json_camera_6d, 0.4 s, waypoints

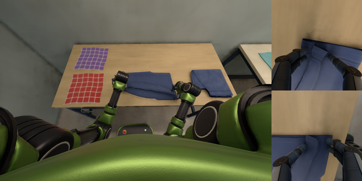R 328 28 823, 0 42 91, 18 89 -42, 53, tips 0 -36 147, 12 33 148, -12 34 148. L -101 -51 857, 0 42 91, -18 -89 42, 54, tips 0 38 146, 12 -33 148, -12 -34 148. Base. Camera 1611, 0 -42 -91
{"right": {"position": [0.328, 0.028, 0.823], "rotation": [0.984, -0.162, 0.076, 0.179, 0.891, -0.418], "gripper": 0.053, "thumb": [0.000, -0.036, 0.147], "index": [0.012, 0.033, 0.148], "middle": [-0.012, 0.034, 0.148]}, "left": {"position": [-0.101, -0.051, 0.857], "rotation": [-0.983, 0.164, -0.078, -0.182, -0.891, 0.417], "gripper": 0.054, "thumb": [0.000, 0.038, 0.146], "index": [0.012, -0.033, 0.148], "middle": [-0.012, -0.034, 0.148]}, "base": [0.000, 0.000, 0.000]}

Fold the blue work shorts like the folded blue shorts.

{"right": {"position": [0.331, 0.054, 0.809], "rotation": [0.984, -0.162, 0.076, 0.180, 0.890, -0.419], "gripper": 0.077, "thumb": [0.000, -0.048, 0.145], "index": [0.012, 0.046, 0.147], "middle": [-0.012, 0.046, 0.147]}, "left": {"position": [-0.098, -0.025, 0.842], "rotation": [-0.985, 0.156, -0.075, -0.173, -0.892, 0.418], "gripper": 0.077, "thumb": [0.000, 0.048, 0.145], "index": [0.012, -0.046, 0.146], "middle": [-0.012, -0.046, 0.147]}, "base": [0.000, 0.000, 0.000]}
